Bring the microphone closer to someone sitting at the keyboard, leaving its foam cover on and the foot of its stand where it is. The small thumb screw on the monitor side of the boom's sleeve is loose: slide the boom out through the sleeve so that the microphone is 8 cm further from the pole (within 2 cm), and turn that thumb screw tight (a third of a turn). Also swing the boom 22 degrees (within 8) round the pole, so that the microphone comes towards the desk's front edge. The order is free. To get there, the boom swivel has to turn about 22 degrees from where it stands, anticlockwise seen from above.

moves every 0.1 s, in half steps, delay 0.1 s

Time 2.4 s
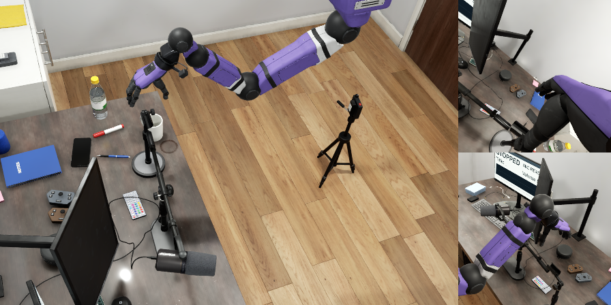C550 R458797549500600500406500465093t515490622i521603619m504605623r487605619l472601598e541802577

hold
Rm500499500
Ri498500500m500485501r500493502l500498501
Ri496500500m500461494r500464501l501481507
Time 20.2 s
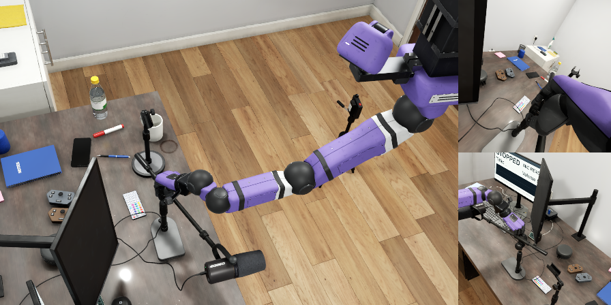C550 R473844486478598499439487578001t515533621i515566622m507532571r492528565l483531556e576797474

R504502495530500525500
R504502495530500525500
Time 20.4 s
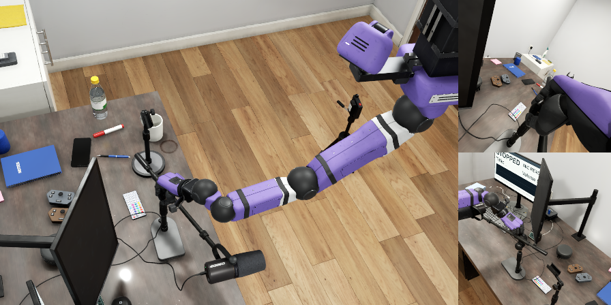C550 R473844486471595510440474576001t515532621i515566622m507532571r492528565l483531556e579800472

R501504496530500525500
R502504494530500525500
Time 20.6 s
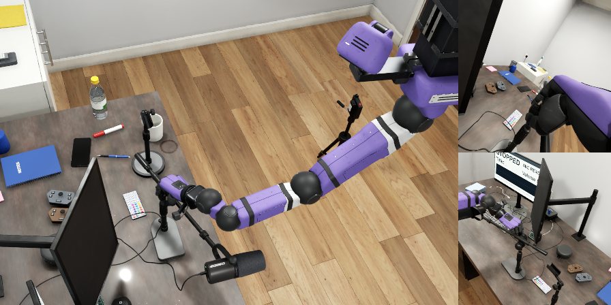C550 R473844486463591519443461573001t515532621i515566622m507532571r492528565l483531556e582803470

R503504497523500518500
R501502496511500510500
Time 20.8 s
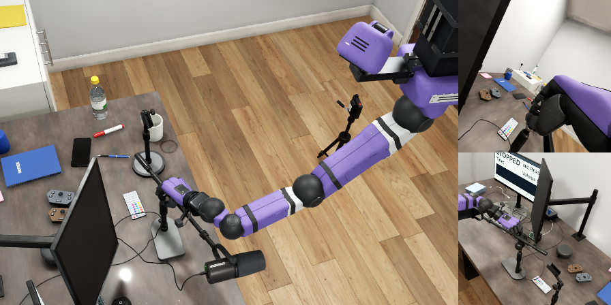C550 R473844486456585529447449568001t515533621i515566622m507532571r492528565l483531556e583804469

hold
hold
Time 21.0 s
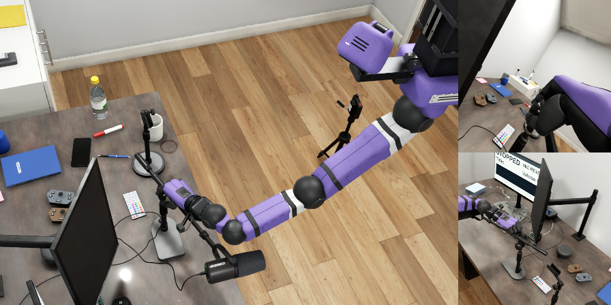C550 R473844486452581533449444565001t515533621i515566623m507532571r492528565l483531556e584804468

Rt502515495i502484496m500500499
Rt501505498i501494499r500500499
Rt500499500i500501500m500500501r500499500
R500500500t500498500i500502500m500500501r499500500
Rt500498500r500500499
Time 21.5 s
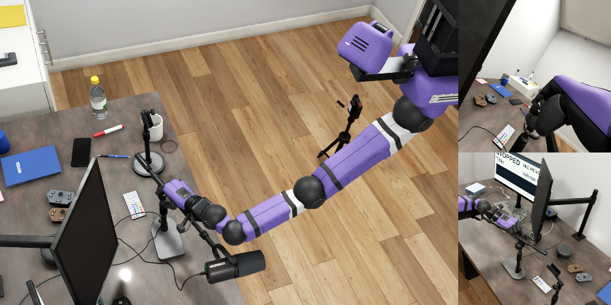C550 R473844486452581533449444565004t515531621i515569623m507532571r492528565l483531556e584804468

Rr500500499
R500500500499500497500
R499498502489500490500
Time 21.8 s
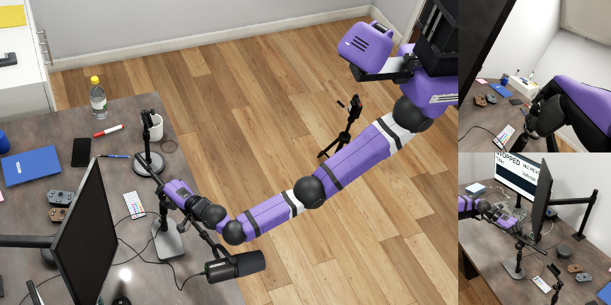C550 R473844486452581533449444565005t515530621i515570623m507532571r492528565l483531556e584804468

R496496505478500482500
R496496507472500478500
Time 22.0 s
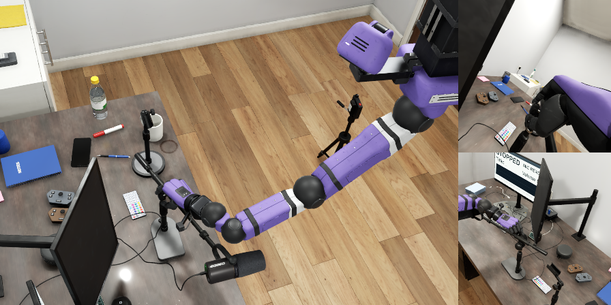C550 R473844486456585529447449568005t515530621i515570623m507532571r492528565l483531556e584804468

R496496505470500477500t500496500m500500503r500501502l500500502
R496496505470500475500i500498500
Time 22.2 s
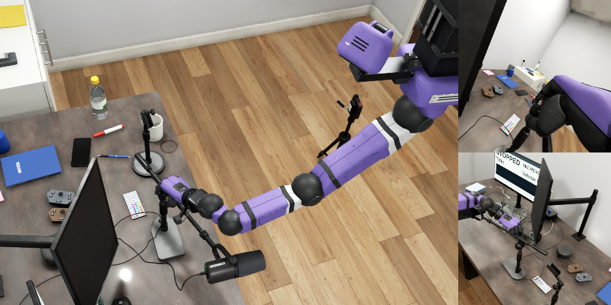C550 R473844486462591520443461572006t515530621i515569623m507532571r492528565l483531556e582804470

R496496505472500476500m500501503r500501503l500500502
R494496504472500476500t500498501i500499500m500500505r499501505l500499505
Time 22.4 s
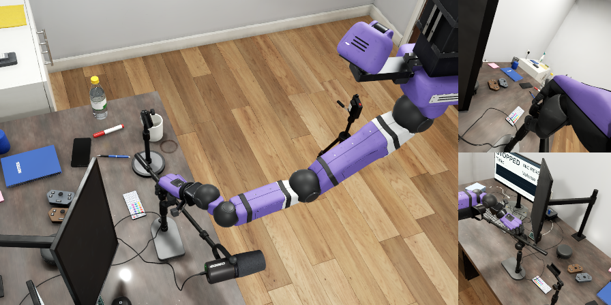C550 R473844487470595510441474576008t515527621i515569623m507532574r492529567l483531558e580802472

R496498505470500475500i500501500m499503509r499502505l499501508
R496498505470500475500i500502500r499502505l500501506
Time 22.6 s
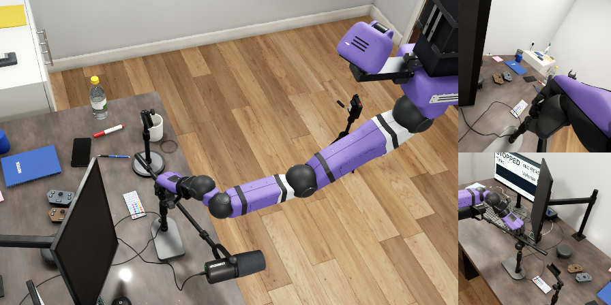C550 R472844487478598500439486578009t514526621i515568623m507532577r492529570l483530561e577798474

R496498505470498477500t501499500m500502506r500501503
R496498505470498477500m500501503r500501503l500501502
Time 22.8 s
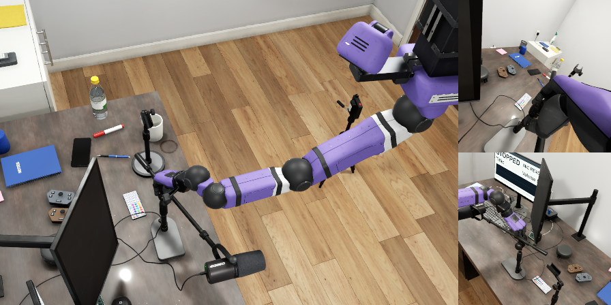C550 R472844487486599490439500579012t514525622i515570623m506534582r491531574l482531565e574794476

R497498508472500478500i500501500m500501503l500501502
R496496505482500485500r500500502l500501502
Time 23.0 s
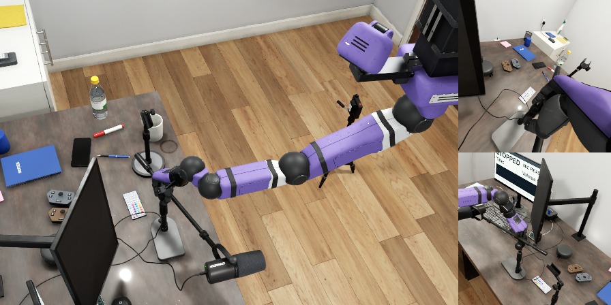C550 R472844487492598482439510578012t515525622i515570623m507535584r491531575l483531565e571790479

R499500502m500501502r500500502l500501505
R503502499499500497500
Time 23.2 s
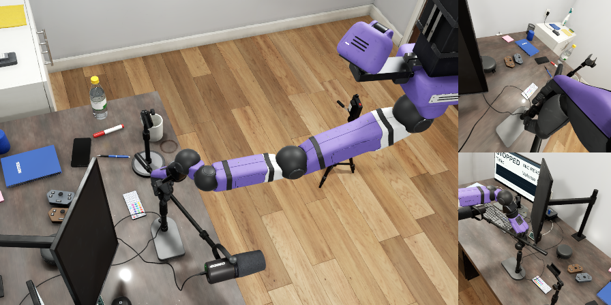C550 R472844487498597474440520577013t515525622i515571623m506535586r491531577l482532567e569787482

Rl500500502
Rl500500501
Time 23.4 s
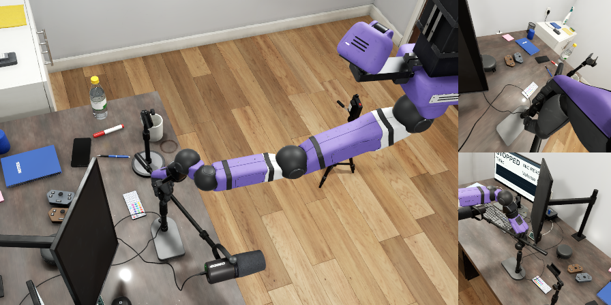C550 R472844487499596474440520577013t515525622i515571623m506536586r491532578l482532570e569787482

Rt500504500i500499500
hold
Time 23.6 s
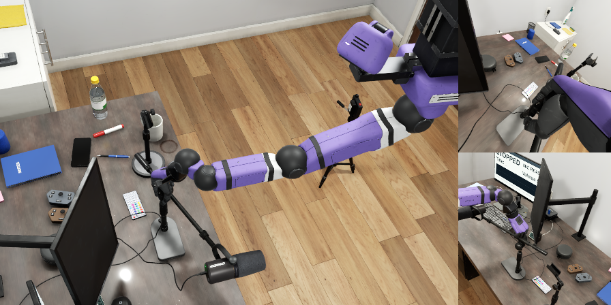C550 R472844487499596474440520577013t515525622i515571623m506536586r491532578l482532570e568786482

Rt500504500i500498500
Rt500504500
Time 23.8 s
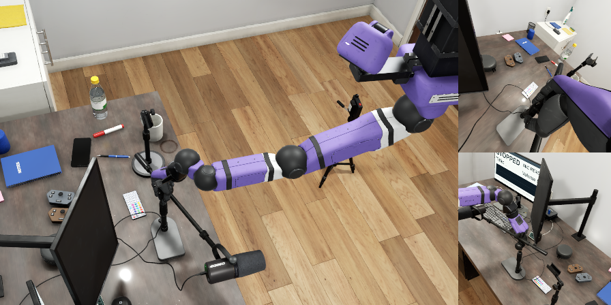C550 R472844487499596474440520577009t515528622i515569623m506536586r491532578l482532570e568787482

hold
Rt500498500i500498500
hold
Ri500498500
Ri500498500
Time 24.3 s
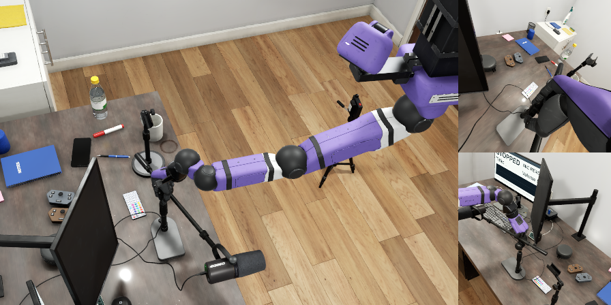C550 R472844487499597474440520577009t515527622i515567623m506536586r491532578l482532570e568787482

Ri500498500
Ri500497500
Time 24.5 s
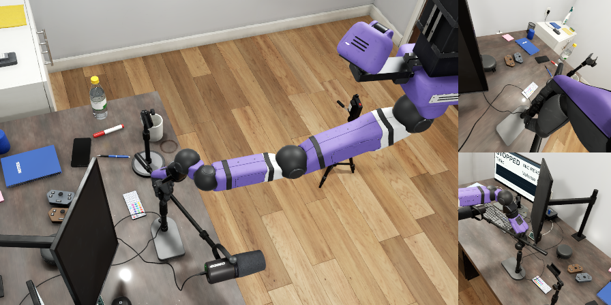C550 R472844487499597474440520577009t515527622i515566623m506536586r491532578l482532570e568787482

Rt500501500i500499500
Rt500507498i500494499m500500499r500499498l501500500
R500500500t501515496i502486497m500499496r500499496l501500497
Rt502521493i504478494m500498496l501499496
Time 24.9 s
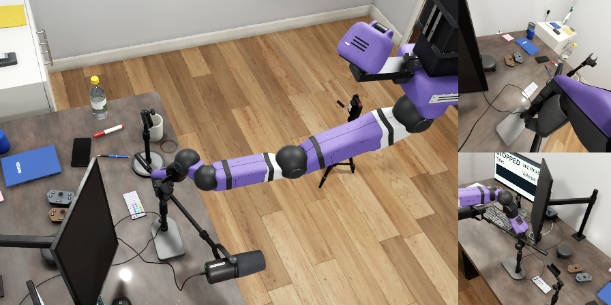C550 R472844487499597474440520577007t515529621i515565623m507536586r491531578l482532570e568787482

Rt502520492i504478493m500498496r500499496l501499496
R500498500501500503500t502521492i503477493m500498496r500499496l501499496
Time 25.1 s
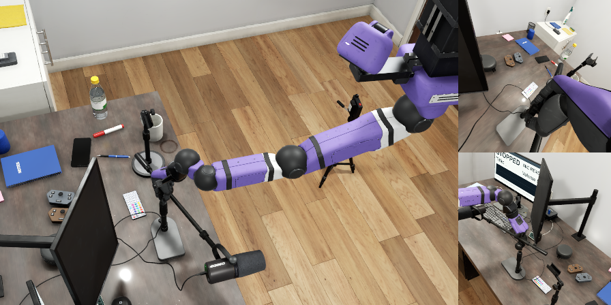C550 R472844487499597474440520577005t515530621i516564623m507535583r491531576l483532567e568787482

R499498497511500510500m500499496r500499496l501500496
R501500496522500518500m500499496r500499496l501500496
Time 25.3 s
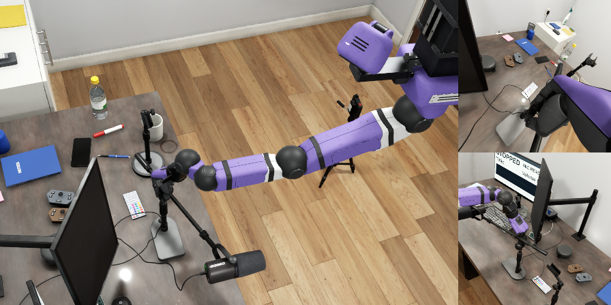C550 R472844487498597474440520577004t516530621i516564622m507534581r491530574l483531565e569787482

R502500494528500522500m500499496r500499496l501500496
R502500494530500525500m500499496r500499496l501500496
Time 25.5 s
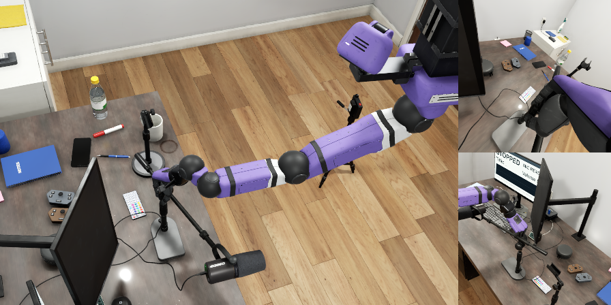C550 R472844487491598483439508579003t515530621i515564622m507533578r492529571l483531561e570790479

R504500495530500525500m500499496r500499496l500500497
R504500495530500525500t503521492m500499496r500500496
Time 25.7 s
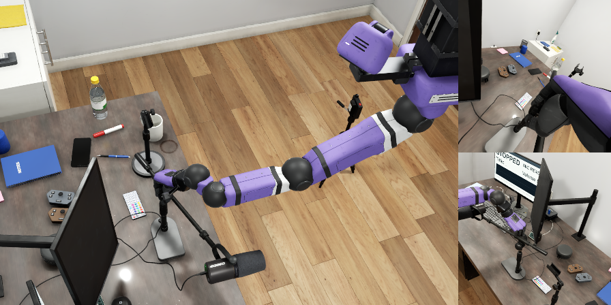C550 R472844487483598494439494579003t515530621i515564622m507532575r492529569l484531558e573794477

R502502494532500525500m500500496r500500496
R502502494532500525500
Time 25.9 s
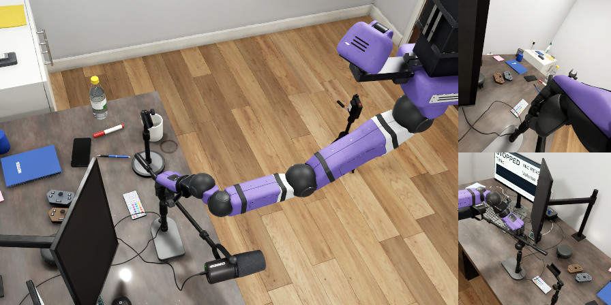C550 R473844487475597504439481577003t515530621i515564622m507532573r492529567l483531557e577798474

R502502494530500525500
R501502496530502523500m500500498r500500497
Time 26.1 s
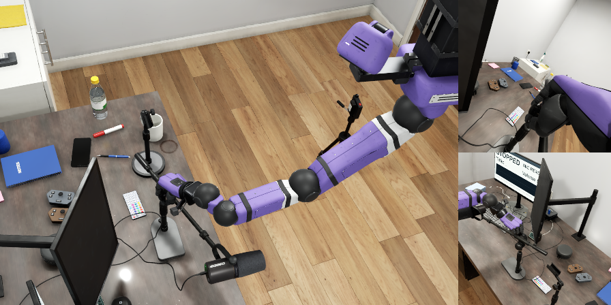C550 R473844487467593515442467574003t515530621i515564622m507532571r492529566l483531557e580801472

R501504496530502525500
R501504496528500522500
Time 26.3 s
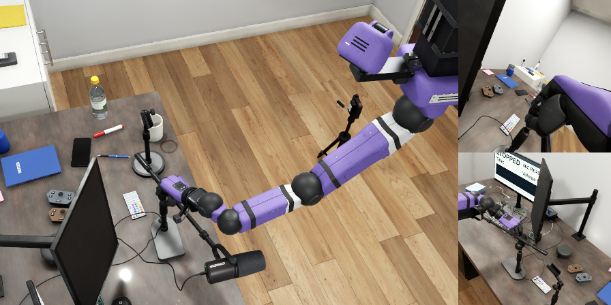C550 R473844487460588524445455571003t515530621i515564622m507532570r492528565l483531557e582803470

R501504496518500515500
R501502498506500506500
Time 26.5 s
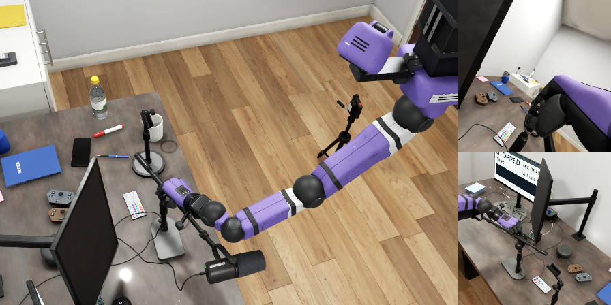C550 R473844487453582532448445565003t515530621i515564622m507532570r492528564l483531557e583804468

hold
hold
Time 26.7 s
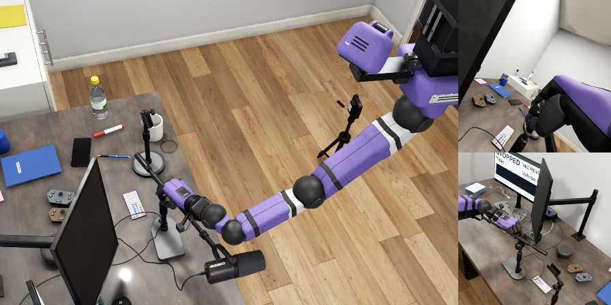C550 R473844487452581533449443565003t515530621i515564622m507532570r492528564l483531557e583804468

Rt503516495i503483496
Rt501505499i501494499r500500499l501500500
Rt500499500i500501500r500500501l501500500
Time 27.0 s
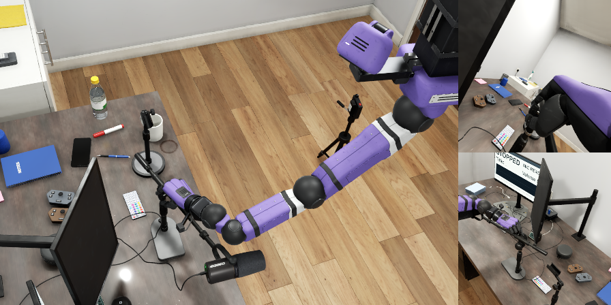C550 R473844487452581533449443565003t515530621i515564623m507532570r492528564l483531557e584804468

Rt500498500i500502500r499500500l500500501
Rt500497500i500503500r500500499l499500500
Rt500497500i500503500r500500499
hold
Rm500500503r500500503l501500502
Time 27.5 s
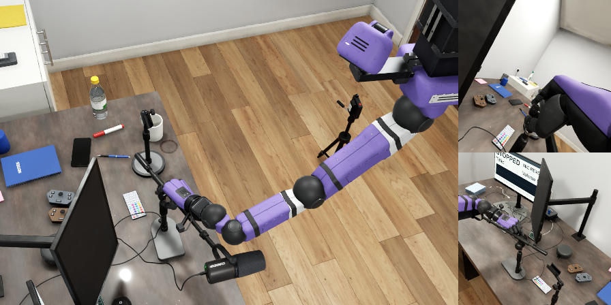C550 R473844487452581533449444565009t515526621i515568623m507532570r492528565l482531556e584804468

Rt500499500m500501507r500500505l500500508
Ri499501500m500500509r500502508l501499508
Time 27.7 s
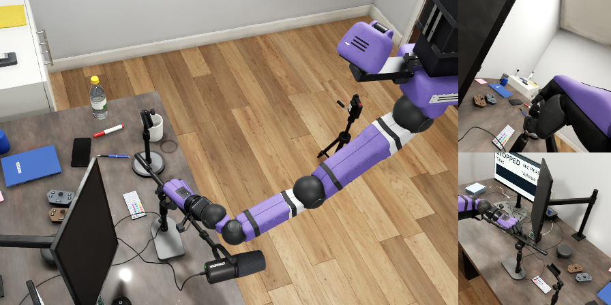C550 R473844487452581533449444565010t515526621i515569623m507532571r492528566l483531557e584804468

R500498500499500497500i500501500m500502510r500501506l500501508
R497498501489500490500i500501500
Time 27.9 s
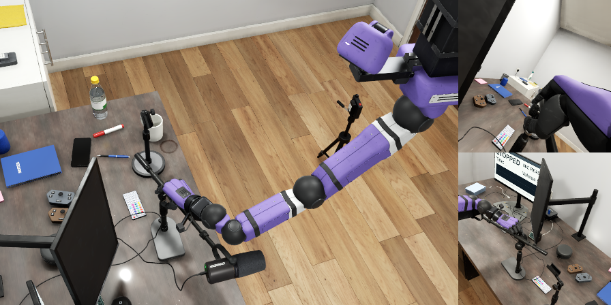C550 R473844487452581533449444565010t515525621i515570623m507533578r492529572l483530563e584804468

R497498503478500482500m499503506r499501503l500501503
R496496505472500478500m500501503r499501503l500501502
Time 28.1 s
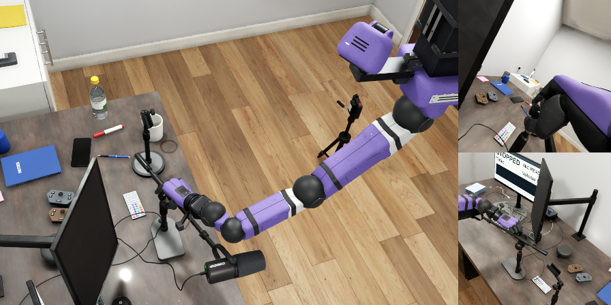C550 R473844486454583531448447567011t515525621i515570623m507534582r492529574l482531566e583804468

R497496503470500475500m500501503l500501502
R496496505470500475500m500501502r500501502l500501502
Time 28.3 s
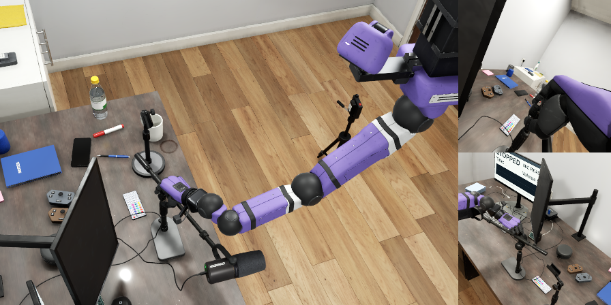C550 R473844487461589522444458571012t515525621i515570623m506535584r491530576l482531567e582803470

R496496505470498477500l500501502
R498500506470498477500l500501502
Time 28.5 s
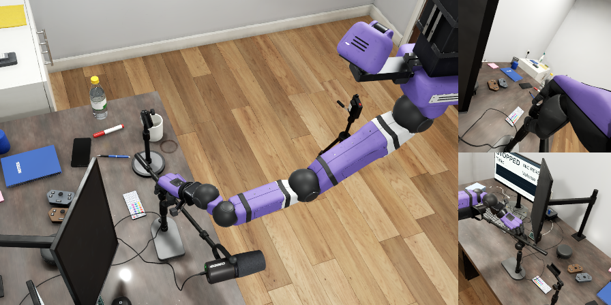C550 R472844487470595510441473576013t515525621i515570623m506536586r491531577l482532568e579801472

R497498503470500475500l500500502
R495496503472500476500
